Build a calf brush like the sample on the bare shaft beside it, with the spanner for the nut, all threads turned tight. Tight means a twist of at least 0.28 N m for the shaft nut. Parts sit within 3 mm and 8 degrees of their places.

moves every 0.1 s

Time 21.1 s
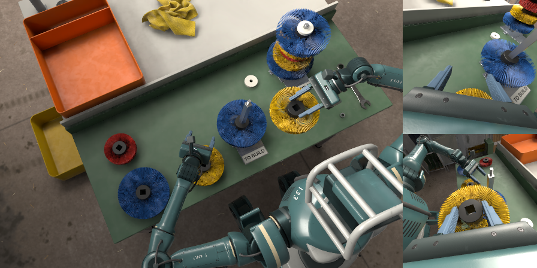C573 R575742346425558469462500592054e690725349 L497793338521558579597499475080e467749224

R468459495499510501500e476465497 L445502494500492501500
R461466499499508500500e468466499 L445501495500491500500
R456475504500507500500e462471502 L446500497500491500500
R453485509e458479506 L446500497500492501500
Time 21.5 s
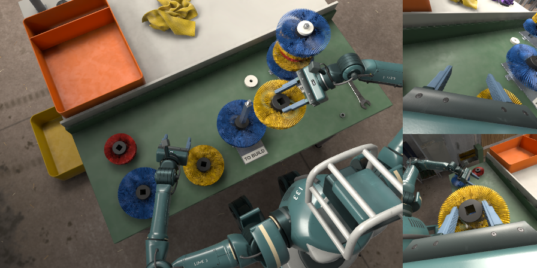C573 R558729347422558478473500596054e677711349 L473793336511558581599499487080e469751218

R452494512e455487509 L445499497500492501500
R456504514500499501500e458496511 L445500497500491500500
R464509514500498501500e464503511 L445499497501491500500
R477510510500498501500e476506509 L446500496501492501500
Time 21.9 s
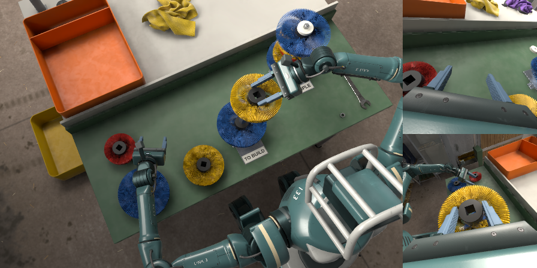C573 R541731353422558476471500596054e659708354 L450793335501558582600499500080e469751218

R487508506500498501500e487505506 L446501495500492501500
R495504503 L446501494500491501500
L448502493500491500500
L452502493500492500500
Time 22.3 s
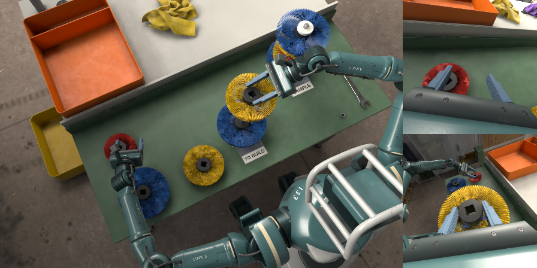C573 R539733354422557475470500595054e655709355 L426794333490558581599499512080e467750223

L459502494500493501500
L471502496500495501500
L482501497500497500500
L492500498500498500500
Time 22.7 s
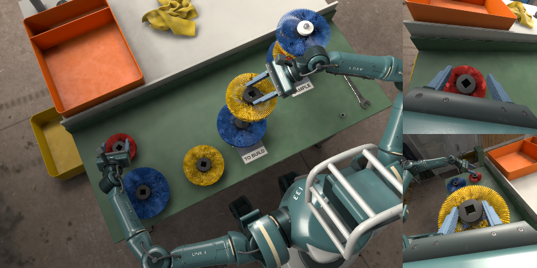C573 R539733354422557475470500595054e655709355 L415794331485558580598500518080e466750227

L498500499
hold
hold
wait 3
R500503500499500500500 L500508500
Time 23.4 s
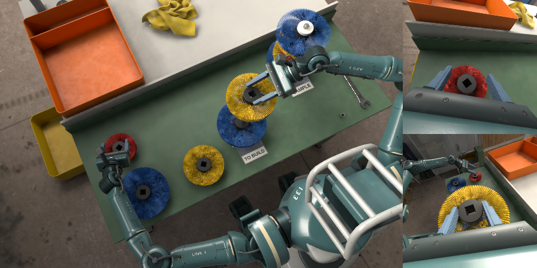C573 R539733354422557475470500595054e655709355 L415795331484558580598500519080e466750227

R500507499499501499500 L501517500
R500512500 L501524500501500500500
R500514500 L501526500
R500512501 L501522500
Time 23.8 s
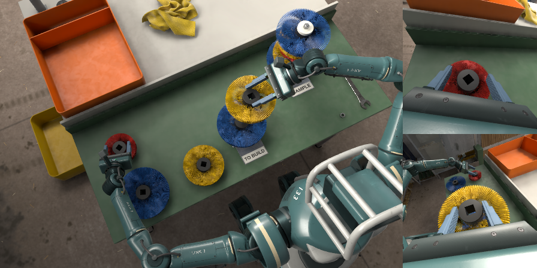C573 R539737354422558475470501596054e656710356 L415804331484557581598500519080e466753228

R500507500 L501513500e499501503
R500502499 L500506499e500499501
Le500499500
hold
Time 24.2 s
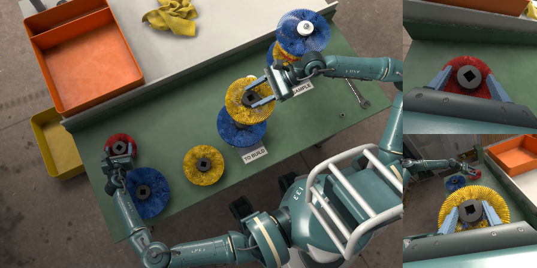C573 R539739354422558475470501596054e656710357 L415807331484557581598500519080e466753229

hold
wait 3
R501503501501500501500 L500500500500500500460
R501506501 L500500500500500500460
R501508501 L500500500500500500460
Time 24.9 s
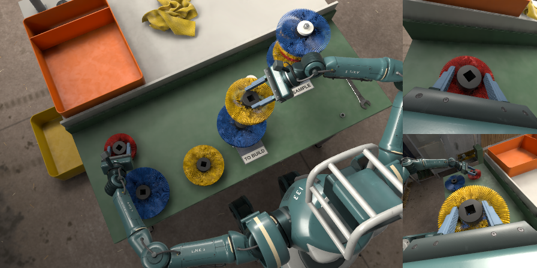C573 R539741354422558476470500595054e656711357 L416807331484557581598500519063e466753229

R500507501501500500500 L500500500500500500460
R500507500 L500500500500500500460
R500506500 L500500500500500500490
L500500500500500500490
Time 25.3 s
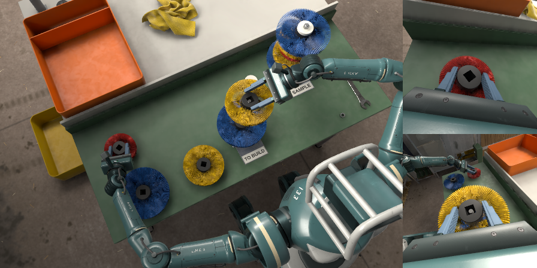C573 R539744354422558476470499595054e656712357 L415807331484557581598500519055e466753229

L500500500500500500490
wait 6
L500500501
hold
R500500500
hold
hold
R500506500
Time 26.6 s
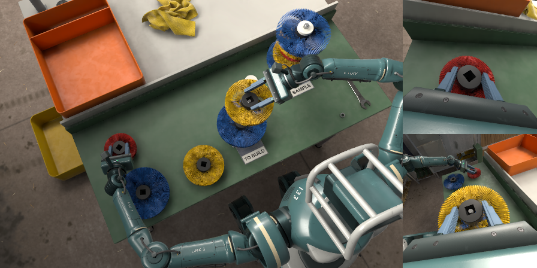C573 R539744354422558476470499595054e656712357 L415807331484557581598500519055e466753229

R500514500500500501500
R500527501
R501538501
R500545501
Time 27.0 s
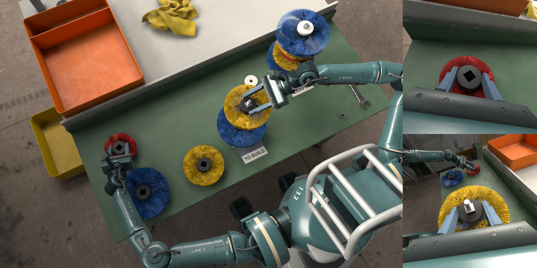C573 R539757354422557476470499595054e656716360 L415807331484557581598500519055e466753229

R500548501
R500547501
R500546501
R500542501
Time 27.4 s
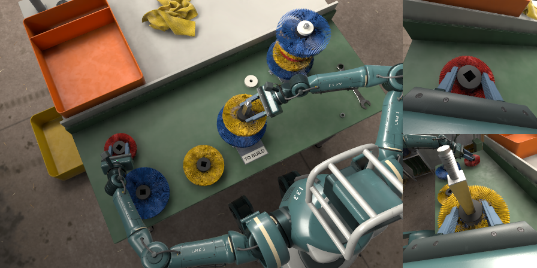C573 R539777354422557476470499595054e655725364 L416807331484557581598500519055e466753229

R500535501
R500524501500500499500e494507502
R500514501
R500507501
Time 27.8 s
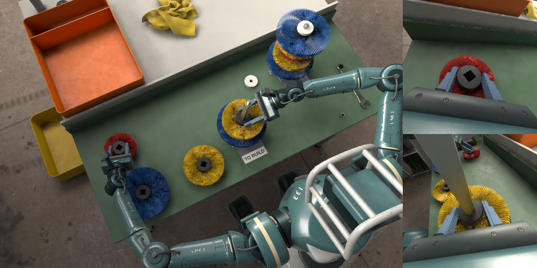C573 R539787354422558476470499595054e653729366 L415807331484557581598500519055e466754229

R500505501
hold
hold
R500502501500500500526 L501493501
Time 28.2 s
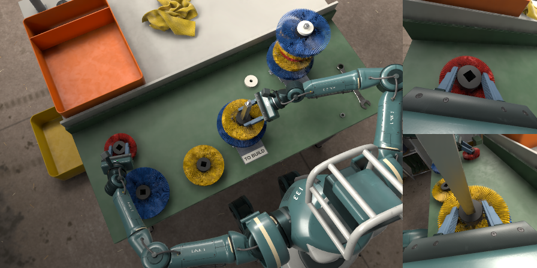C573 R539787354422557476470499595055e653730366 L416807331484557581598500519055e466754229

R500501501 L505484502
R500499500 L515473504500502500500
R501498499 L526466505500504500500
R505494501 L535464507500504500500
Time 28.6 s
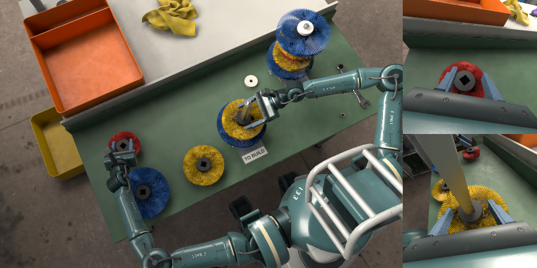C573 R539787354422557476470499595080e653730366 L424795333487557581599500516056e467751225

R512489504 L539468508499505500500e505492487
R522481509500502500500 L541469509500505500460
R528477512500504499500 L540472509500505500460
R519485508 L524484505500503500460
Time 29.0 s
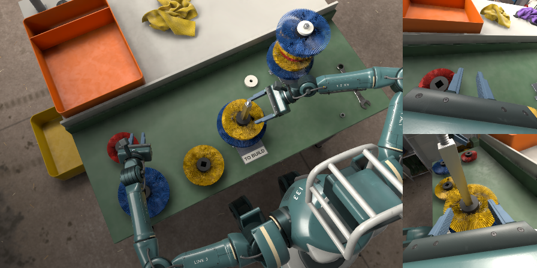C573 R549779358421558479474499596080e662727363 L441783336493557582600500509026e468749221

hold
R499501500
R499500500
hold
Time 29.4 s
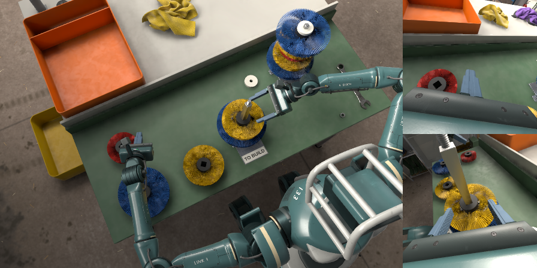C573 R549779358421558479473499596080e664726363 L441782336493557582600500508000e468749221

R500500500 L498502499500501500540
L494504499500503500540
L487507498500507500540
L479512496499512500540
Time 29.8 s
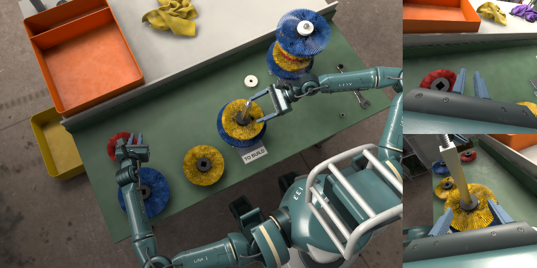C573 R549779358421558479473499596080e664726363 L437785336499557582600500501024e468749222

R502498501 L473516494499516499540
R507494502 L471517494500518499540
R515486504 L472515495501517500540
R525478506 L474513495501515500534
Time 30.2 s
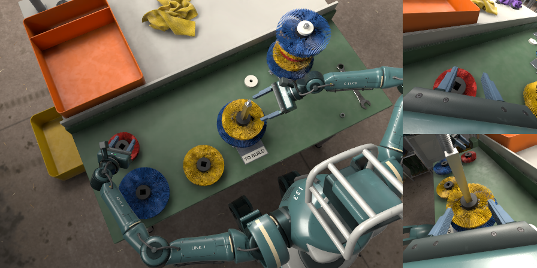C573 R554775359421558479473499596080e668726362 L424792333519558579597499477060e465750234

R532471508 L479511496501512500500
R535469508 L485507497500508501500
R536467508 L491504498500504501500
R536467508
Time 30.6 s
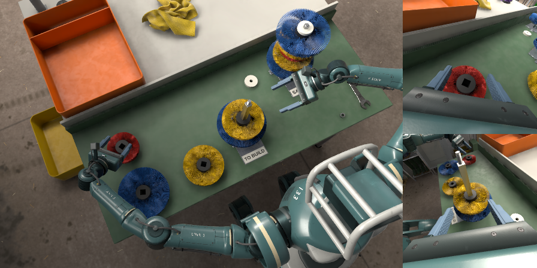C573 R569761362421558479474499596080e683727355 L419795332528557577594500466080e465753248

R536467509e528502483
R537467509e525502483
R537468509
R536467509
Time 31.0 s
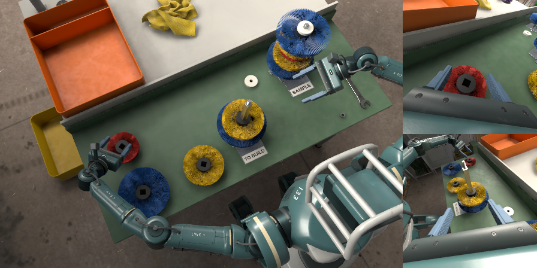C573 R585747366421558479474499596080e694729348 L419795332527557577594500466080e465753248

R534468508
R530472507
R525478506
R517485504
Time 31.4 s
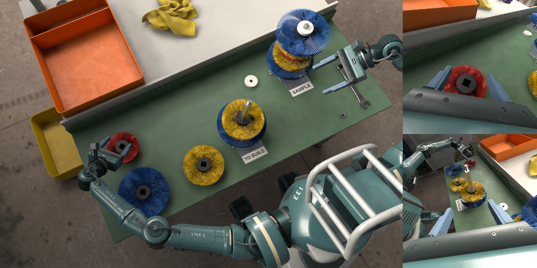C573 R597736368421558479474499596080e699731343 L419795332527557577594500467080e465753248

R509492502
R503497501
hold
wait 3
L500500499
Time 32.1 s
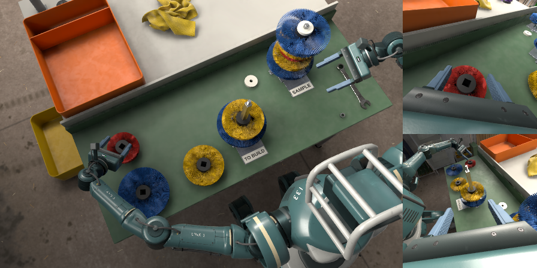C573 R598735368421558479474500596080e700731343 L419795332527557577594500467080e465753248

hold
hold
hold
L500508500
L500517500
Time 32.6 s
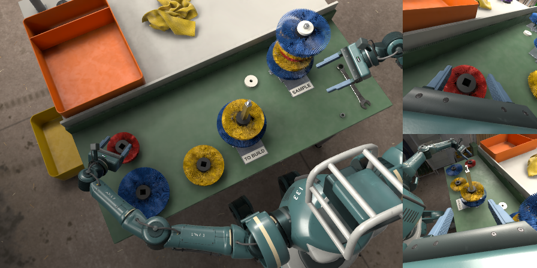C573 R598735368421558479474500596080e700731343 L419795332527557577594500467080e465753248

L500524500
L500526500
L500521500
L500513500
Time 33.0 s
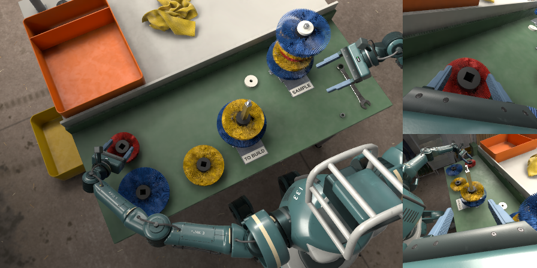C573 R598735368421558479474500596080e700731343 L419806332527557577594500467080e466758250

L500505500
L500502499
hold
hold
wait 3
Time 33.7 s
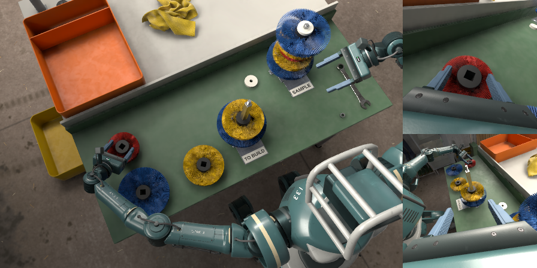C573 R598735368421558479474500596080e700731343 L419807332527557577594500467080e466759250

L500500500500500499460
L500500500500500499460
L500500501500500500460
L500500500500500501460
